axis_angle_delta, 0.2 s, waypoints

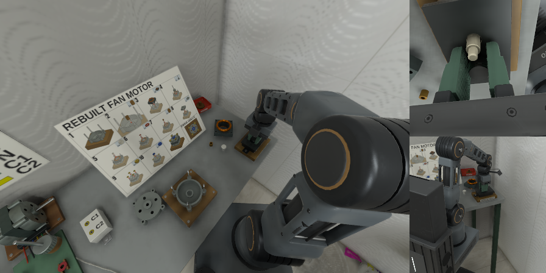R 401 -22 62, 1 0 -100, -63 -77 0, 22. Base. Camera 15 169 551, 62 2 -79, 4 -100 0

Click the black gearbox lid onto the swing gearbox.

position: 0.0 0.0 -0.6; gripper: 0.0
base: 0.0 0.0 0.0
